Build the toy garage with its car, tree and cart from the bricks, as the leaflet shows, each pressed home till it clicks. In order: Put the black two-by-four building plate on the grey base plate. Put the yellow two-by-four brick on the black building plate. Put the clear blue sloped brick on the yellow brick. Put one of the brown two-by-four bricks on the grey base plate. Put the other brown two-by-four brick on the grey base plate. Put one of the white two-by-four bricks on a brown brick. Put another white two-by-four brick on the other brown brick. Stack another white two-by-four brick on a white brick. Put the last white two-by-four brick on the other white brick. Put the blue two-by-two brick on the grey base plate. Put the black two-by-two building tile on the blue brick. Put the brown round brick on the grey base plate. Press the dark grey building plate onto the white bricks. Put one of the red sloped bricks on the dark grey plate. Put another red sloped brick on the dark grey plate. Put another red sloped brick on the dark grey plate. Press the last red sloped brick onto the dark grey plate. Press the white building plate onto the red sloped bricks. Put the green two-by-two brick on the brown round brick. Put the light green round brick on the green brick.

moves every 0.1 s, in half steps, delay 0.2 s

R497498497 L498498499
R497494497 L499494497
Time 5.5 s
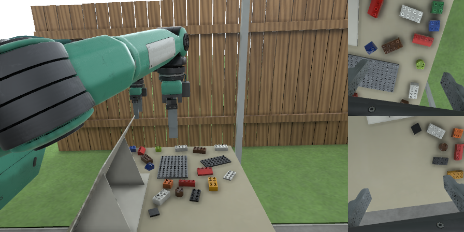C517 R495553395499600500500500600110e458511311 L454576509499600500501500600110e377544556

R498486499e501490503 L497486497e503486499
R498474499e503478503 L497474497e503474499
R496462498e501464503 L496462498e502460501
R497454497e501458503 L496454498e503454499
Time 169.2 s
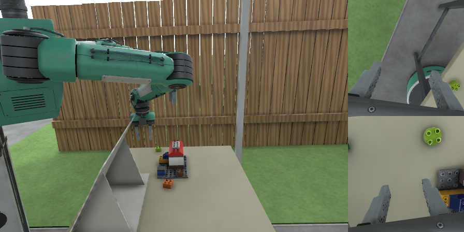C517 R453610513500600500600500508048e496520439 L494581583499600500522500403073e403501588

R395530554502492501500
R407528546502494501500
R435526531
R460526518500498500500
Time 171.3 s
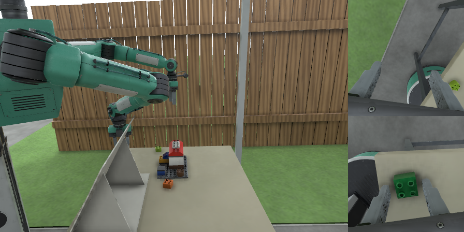C517 R426628527500600500599500510048e478536459 L494581583499600500522500403073e403501588

R499500497500500500461
hold
R499496497
R499486497
R499470497
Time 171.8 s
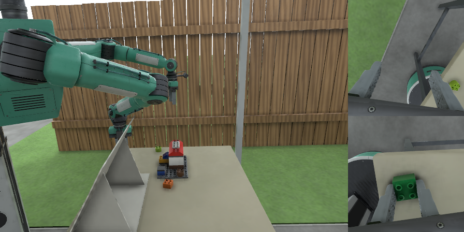C517 R426629527500600500599500511031e478537459 L494581583499600500522500403073e403501588

R502442494
R506420492
R516410483
R529416471500502500500
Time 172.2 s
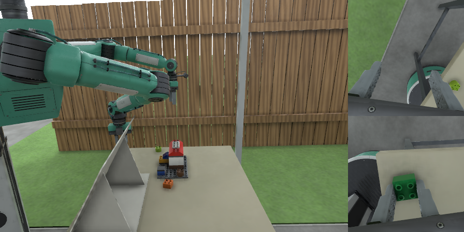C517 R427623527500600500599500510031e480533459 L494581583499600500522500403073e403501588

R544426458
R557440446498504499500e549452440
R572456432498504499500e551458426
R583470422500504500500e551468409
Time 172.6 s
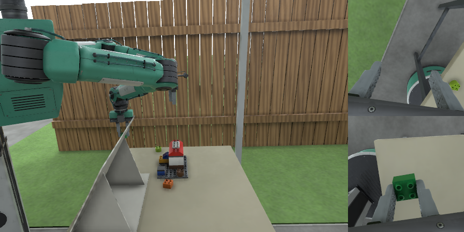C517 R433605522500600501600500510031e488522452 L494581583499600500522500403073e403501588

R589484416500504500500e552474392
R595492414500504500500
R595498412498506499500
R595498412498506499500
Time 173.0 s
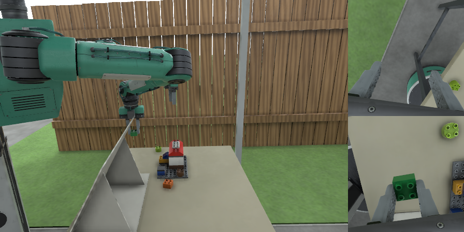C517 R449599506500600501600500507031e499514434 L494581583499600500522500403073e403501588

R593498413500504500500
R595500412500504500500e512484388
R595506414500506500500e505484394
R592512415498506499500
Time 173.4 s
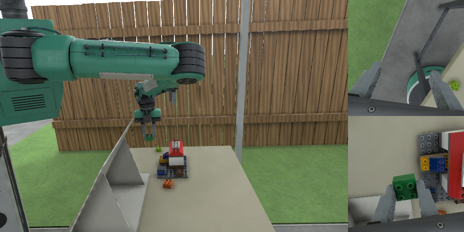C517 R472598486500600501600500503031e505510403 L494581583499600500522500403073e403501588

R585524421498504499500
R577538430
R560556445500502500500
R544568458500504500500
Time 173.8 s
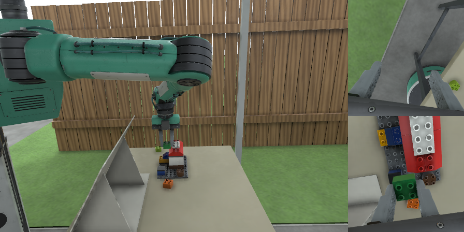C517 R489601471500600500600500500031e505509387 L494581583499600500522500403073e403501588

R525566476
R510552491e499524508
R501534498e501514518
R498518499
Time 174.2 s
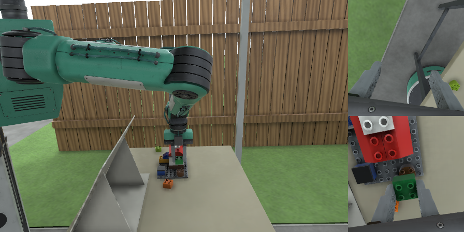C517 R499616462499600500600501497031e503516381 L494581583499600500522500403073e403501588

hold
hold
R497498501
hold
